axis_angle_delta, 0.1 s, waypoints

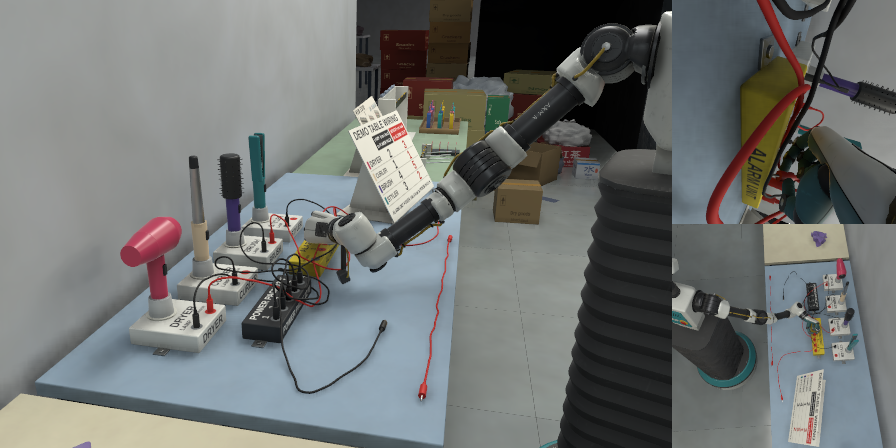R 179 -756 853, -86 -33 -38, 35 -94 4, 0, tips 9 36 106, 19 54 110, 6 45 63, -10 43 56, -22 42 51. Base. Camera 1298 6 1379, -79 -51 -34, -55 84 0

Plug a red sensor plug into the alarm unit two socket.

position: 0.1 0.3 -0.9; rotation: -0.10 0.95 0.28 0.6; thumb: 1.0 2.0 -1.2; index: 0.3 -1.9 -1.5; middle: 0.0 0.0 0.0; ring: 0.0 0.0 0.0; little: 0.0 0.0 0.0
base: 0.0 0.0 0.0
